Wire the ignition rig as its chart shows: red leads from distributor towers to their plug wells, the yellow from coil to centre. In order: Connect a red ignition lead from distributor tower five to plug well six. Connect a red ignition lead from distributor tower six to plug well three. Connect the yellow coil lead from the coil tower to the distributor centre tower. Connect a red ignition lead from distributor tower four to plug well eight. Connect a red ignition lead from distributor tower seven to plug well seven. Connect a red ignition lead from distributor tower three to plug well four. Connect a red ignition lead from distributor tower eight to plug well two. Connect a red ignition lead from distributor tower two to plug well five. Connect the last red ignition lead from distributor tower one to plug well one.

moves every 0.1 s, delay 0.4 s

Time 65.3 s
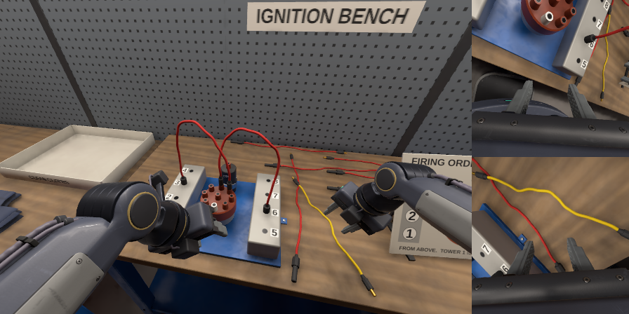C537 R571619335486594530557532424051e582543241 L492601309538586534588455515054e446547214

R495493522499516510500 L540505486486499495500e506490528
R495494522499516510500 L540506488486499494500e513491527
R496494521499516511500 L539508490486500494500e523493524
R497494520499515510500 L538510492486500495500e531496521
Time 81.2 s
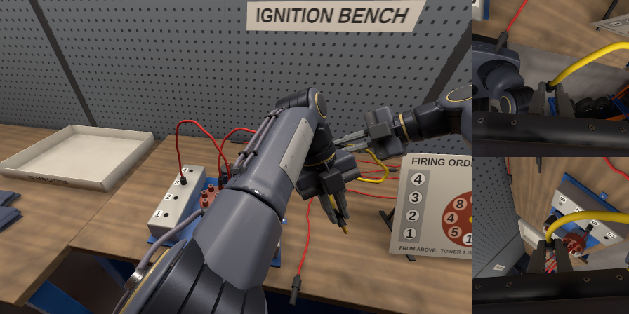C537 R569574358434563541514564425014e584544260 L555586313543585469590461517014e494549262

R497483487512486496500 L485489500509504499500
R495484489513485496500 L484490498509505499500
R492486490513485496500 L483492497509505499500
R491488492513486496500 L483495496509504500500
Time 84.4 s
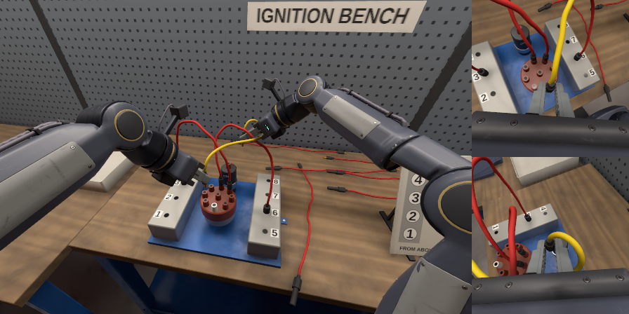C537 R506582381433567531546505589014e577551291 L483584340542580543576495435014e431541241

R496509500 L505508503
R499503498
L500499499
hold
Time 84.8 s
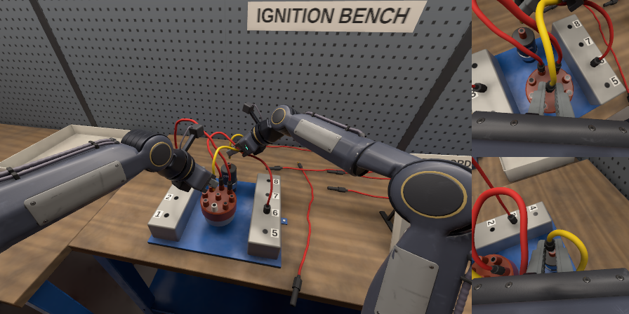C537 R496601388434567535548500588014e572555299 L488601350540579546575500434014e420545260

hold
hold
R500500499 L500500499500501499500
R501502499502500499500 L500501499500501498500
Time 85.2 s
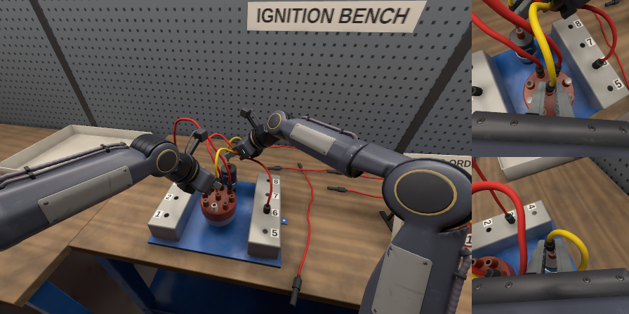C537 R495602389435567536548501588014e572555300 L488602351540579546575500434014e419545261

R501503499502500498500 L501503499499500498500
R501504499502500498500 L501503499499500498500
R501504499502500498500 L501504499
R501505499 L500504499
R500504499 L500504499
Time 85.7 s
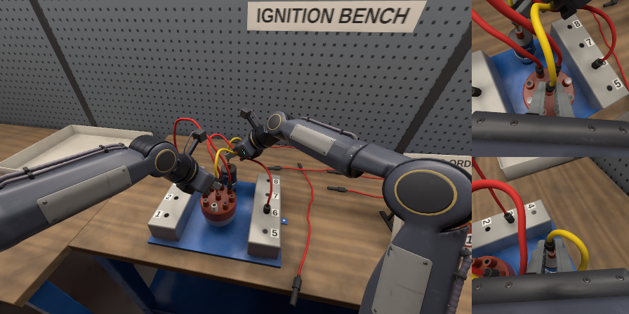C537 R495603389435567536548499588014e572555300 L488603351542578546575499434014e419545261

R500505499 L500504499
R500505499 L500504499
R500506499 L500504499
R500506499 L500506499
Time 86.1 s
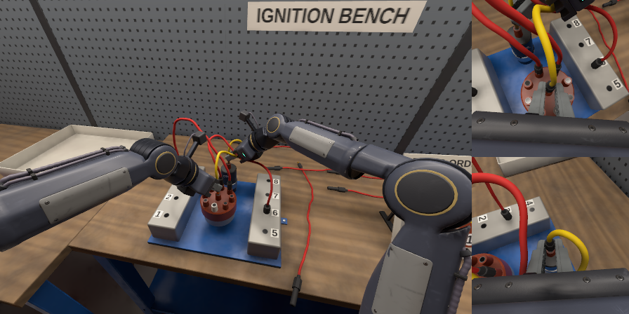C537 R496605389436568537548497588014e572555300 L489604351543578545575497434014e419545262

R500507499 L500506499499500500500
R500509499 L500507499
R500508499 L500506499
R500510499 L500507499
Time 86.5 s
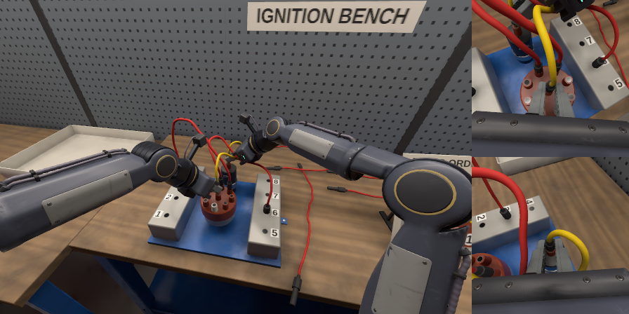C537 R496606389436567537548497588014e573555300 L489606351543578545575497434014e418545262

R500512499 L500508499
R500514499 L500510499
R500515500 L500511499
R500516500 L500510499
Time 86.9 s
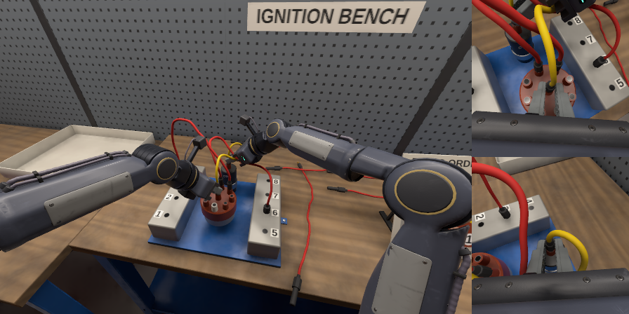C537 R496608389436567538548496588014e573555301 L489607352543578545575497434014e418546263

hold
R500511499 L500507499
R500509499 L500505499
R500506499 L500503499
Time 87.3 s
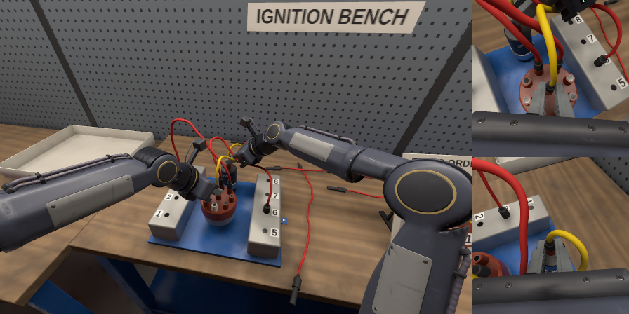C536 R496609389435566538548496588014e574556301 L489609352544577546575497434014e418546264

R500504499 L500502499
R500501499 L500500499
R501499499 L500498499
R501498499
hold
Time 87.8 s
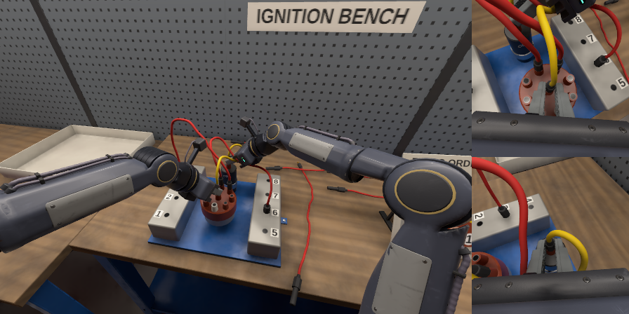C537 R496609389436566538548496588014e573556301 L489608352544578546575497434014e418546264

hold
R501498499501501500510 L500498499501500500510
R501498499501501500509 L500498499501500500509
hold
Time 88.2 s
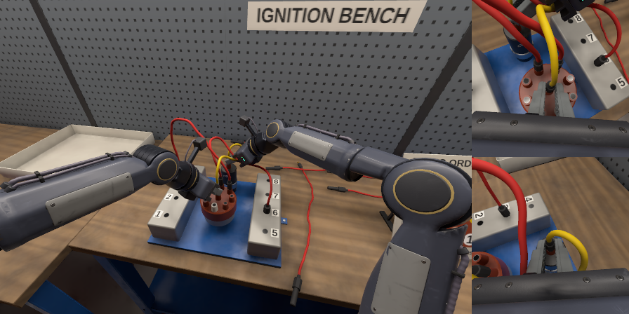C537 R496609388436568537548497588014e573555300 L489608351543579544575496434014e418546263

hold
R500500499
hold
hold
hold
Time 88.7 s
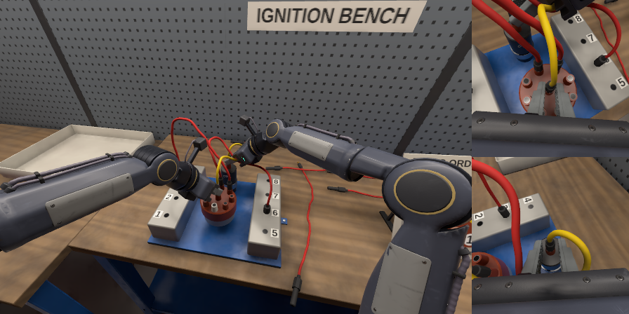C537 R496608389436567538548497588023e573555300 L489608351543578545575497434022e418546263

R501499498 L499497498
R503496497 L497492496
R507492495 L495486493
R510488493 L492480491
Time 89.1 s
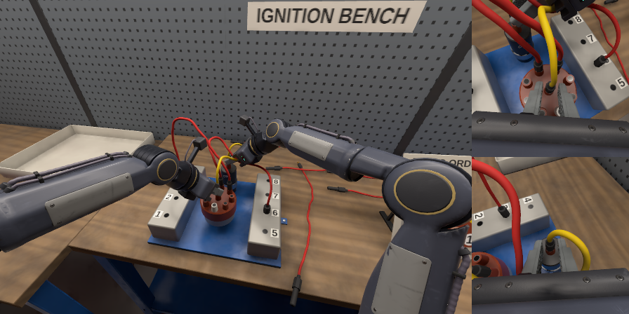C537 R496608389437567538548497588022e573555300 L489608351543578545575497434023e418546263

R513485491 L491476489
R513484490 L490474488
R515483490 L490473488
R517482490 L490473488
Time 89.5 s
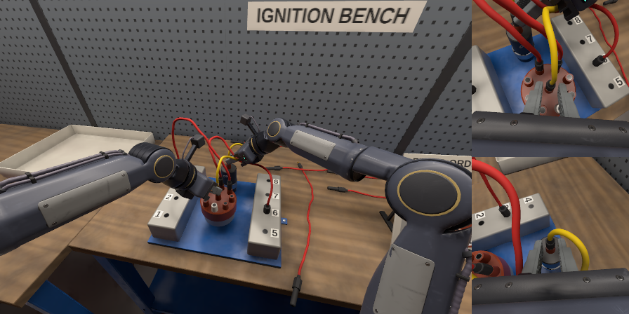C537 R497607388437568537548497588023e574554299 L488605350543578545575497434023e420545259

R519480490 L490475488
R523476489 L491474488
R526473489 L493477489e513498486
R523476488 L495484492
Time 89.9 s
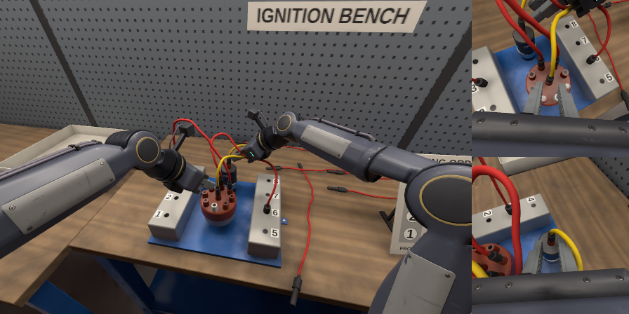C537 R502601384436568537548497588022e576552294 L483595346543578545575497434023e428541247

R521478490 L496490496
R519483492 L500495497
R511490495
R506495498 L500500499
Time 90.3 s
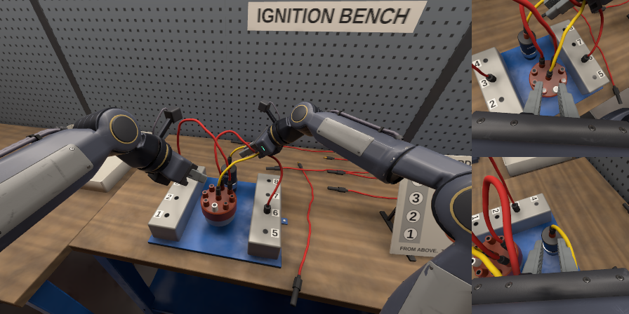C537 R509593380436568537547497588022e580550287 L480584341543578545575497434023e434541239

hold
hold
hold
hold
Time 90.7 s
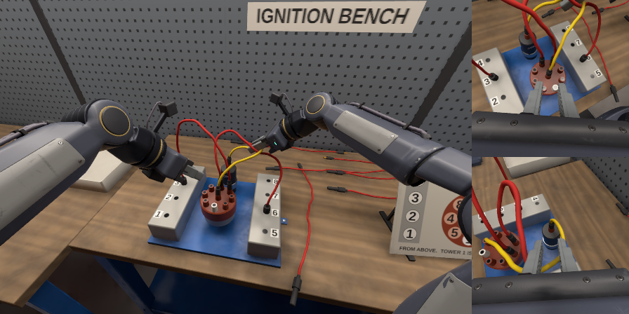C537 R515586377436567538548497588023e581548282 L478582341543578545575497434023e435541238

hold
L501500498
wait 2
L501499499
hold
R502499499
R504496499
R506492499
R509486499
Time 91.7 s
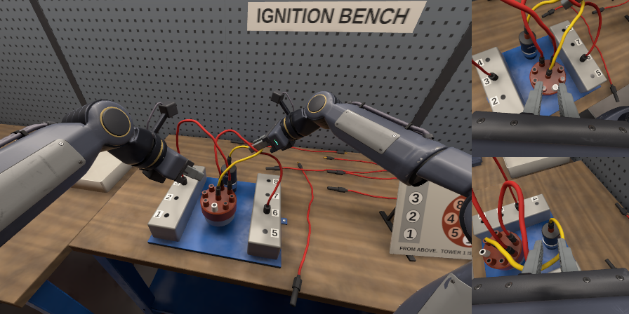C537 R515586377436567538548497588023e581548282 L479582340543578545575497434023e435541238

R511482500
R511479500
R511479500
R511479499
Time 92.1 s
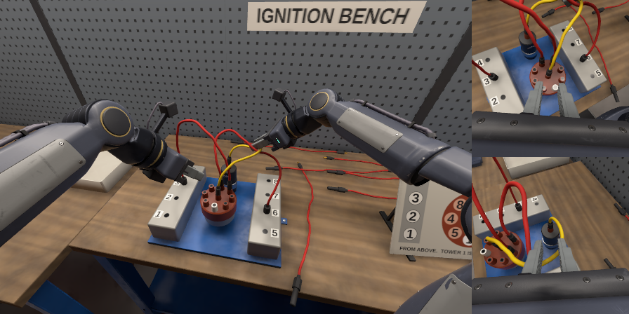C537 R516584377436567538548496588023e581548282 L479582340543578545575497434023e435541238

R511479499
R510479499
R509481500
R507485500
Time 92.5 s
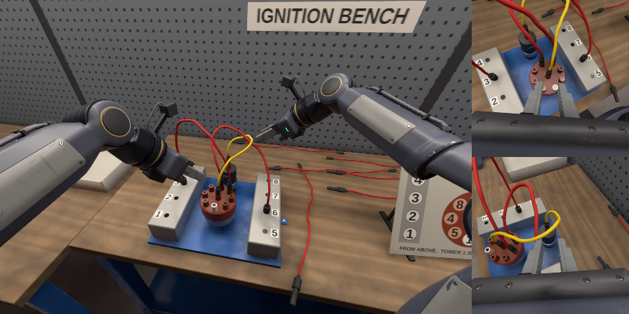C537 R521576377437567538548496587023e581548281 L479582341543578545575497434023e435541238

R505489499
R503494499
hold
hold
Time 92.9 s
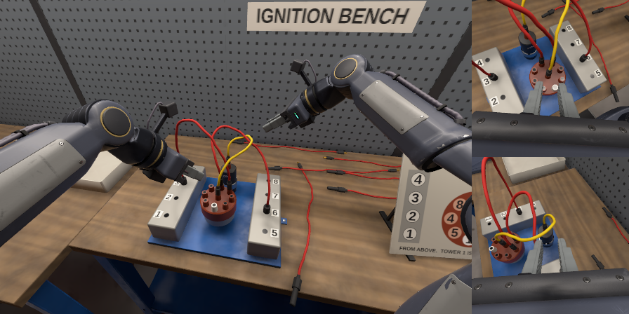C537 R525568378437567538548496587023e581548282 L479582341543578545575497434023e435541238

hold
hold
hold
hold
R500500498
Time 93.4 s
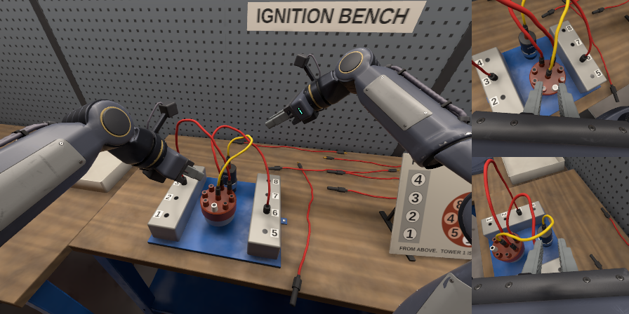C537 R526566378437567538548496587023e581548282 L479582341543578545575497434023e435541238

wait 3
R502501501499503501500 L498501496
R504504503497506502500 L496503493501502500500
R507506504495510504500 L494505487503505501500
R508506505494514505531 L491508483504506502524
R509503503493516506500 L489510479504507504500
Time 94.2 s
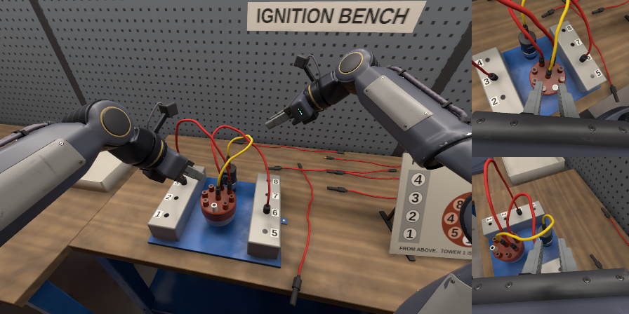C537 R526566377437567538548496587023e581548282 L479582341543578545575497434023e435541238

R508500500492515507500 L489511479503508504500
R508499500491515508500 L489511479503509505500
R508499500491515508500 L489510481503509505500
R508499500490515508500 L490508482503509506500
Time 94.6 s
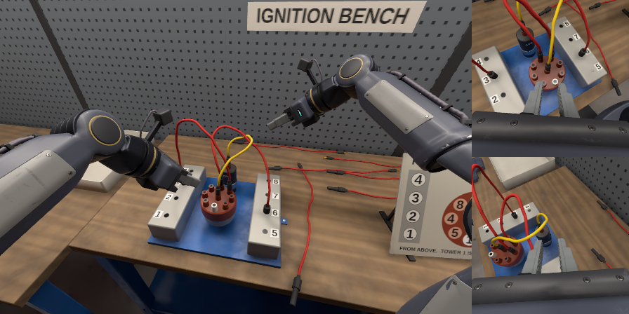C537 R529569379439567542560505580023e581547280 L476584336545577545571500430023e438541232

R507500501490514508500 L491507484503509506500
R506501502490514508500 L492506487502509507500
R506503503490514508500 L493505489502510507500
R506504504490513509500 L495504491503510507500
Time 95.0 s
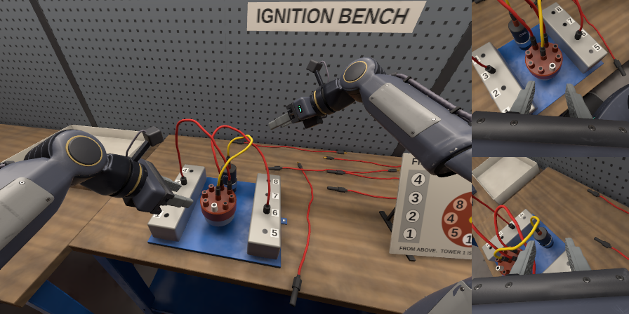C537 R532569380441566547574521563052e582546278 L472589328545578543562508422047e440543224

R506505506490513509500 L496503493503510507500
R506506507490513508500 L496501495502510508500e501500500
R505507507489513508500 L497500495502510508500
R505509507489514509500 L498500496503510508500
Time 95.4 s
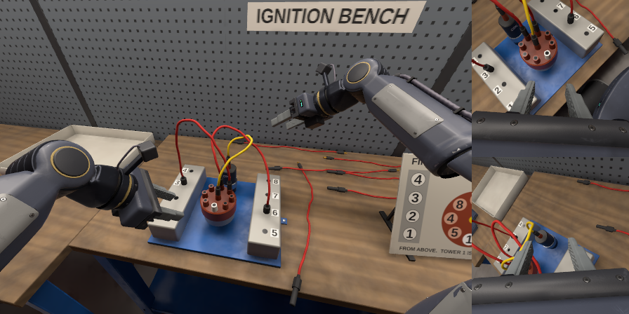C537 R535570382444567549582541540054e581546277 L468592322543581540547518414047e440545220

R504509506489513509500 L498500497503510508500
R504510506489513509500 L498500497502510508500
R504510507490513509500 L498500497502510508500
R504511507489513509500 L498500498502511508500
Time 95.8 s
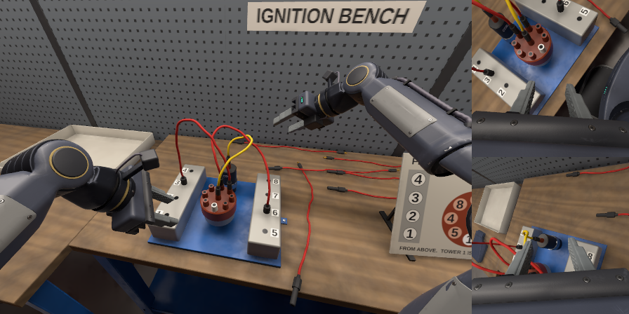C537 R538572385445567549582554519054e581547279 L467593321540584537534524409047e440545220

R504511506489512509500 L498500498502511508500
R504512506489512510500 L499500498503511509500
R504513505489513509500 L499500497503511509500
R504513504489512509500 L498501497502510509500
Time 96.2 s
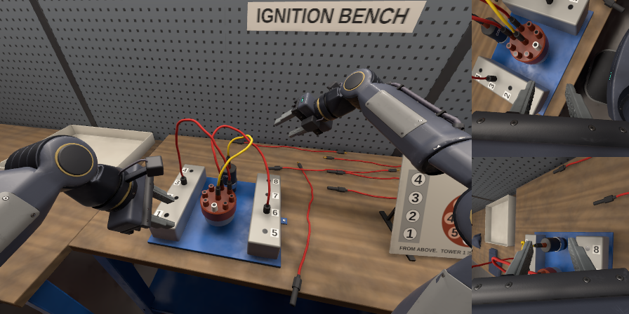C537 R540577388445568549574566492054e580548283 L466593320534587535515531406047e438545222

R503513505489512509500 L498501497502511509500
R504514506488512509500 L498501497502511509500
R503515505488512509500 L498501496502511509500
R503516505488512509500 L498501497502511509500
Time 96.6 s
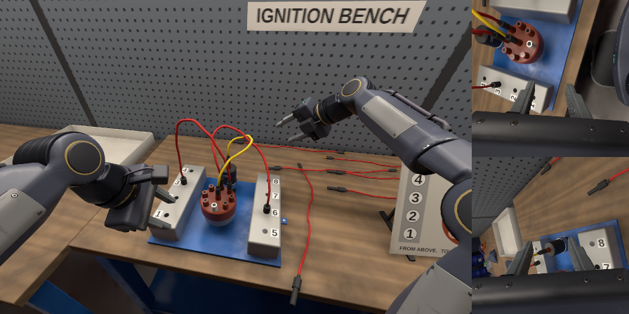C537 R541582391445568548563572470054e580549285 L466593319529590533498535406047e436545223

R504516506488512509500 L498501497502511509500
R504516508488512509500 L498501497501512510500
R504516509488512508500 L498501497501512509500
R504518510488512509500 L498500498502512509500
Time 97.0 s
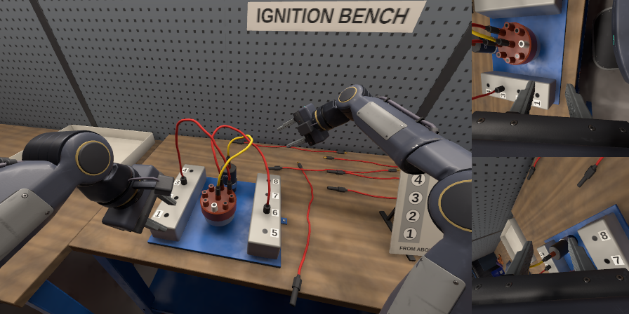C537 R542588393444569545547572448054e579550288 L465594318522592531479536409047e435544224

R504519511488512509500 L498500498502512510500
R504519513488511508500 L498500498501512510500
R505520516487511508500 L498500498501512510500e500499504
R506521518487511509500 L498500499501512510500
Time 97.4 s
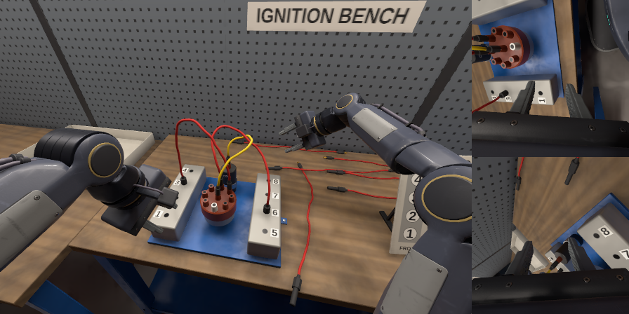C537 R544595397443570543527566430054e579553293 L464594317515594529459533415047e433544225

R506521519487511508500 L498500499501512510500
R506522521487511508500 L498500498501513510500
R506523522487511508500 L497499498501513510500
R507524522487511508500 L497499498501513511500
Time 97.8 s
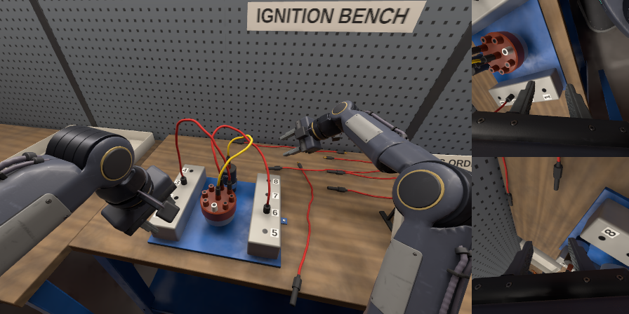C537 R546605404441570539504551414054e578560304 L463594317506595530438527426047e432544227

R506524521487511507500 L497499498500513511500
R505524519486511507500 L497500497500513511500
R505524517486510507500 L496501497500513511500
R503525512487509507500 L496501496500510509500
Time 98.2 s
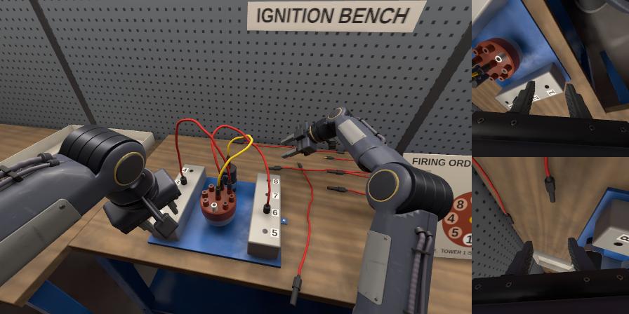C537 R549613412439571535487535407054e577568313 L462595317498595530424518437047e431544228

R502525508489508505500 L497500497500507506500
R501521504493505503500
R500516501496503502500 L500500498
R499508499
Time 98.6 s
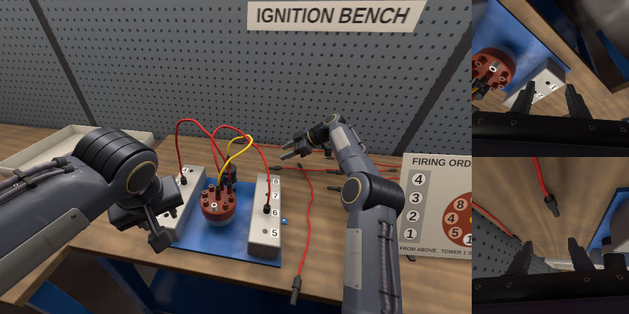C537 R551624420436571530470513406054e575586325 L461595316489594532412505453047e429544229

R500502499 L500500499500500500500
hold
hold
R497504499500501499494
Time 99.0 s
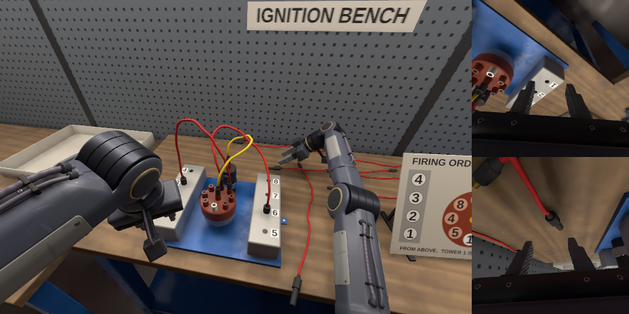C537 R552633423435571527462500408054e574598330 L460595316486594532409500459047e429544229

R494510499 L499499498
R492516498500501499500
R493519498499502498500
R495519499
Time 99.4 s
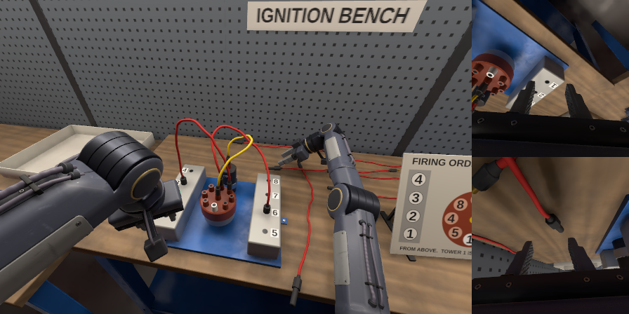C537 R552634423435571527462500408054e574599330 L460595316485594532409500459047e429544229

R497518499
R500513499
R500506499
hold
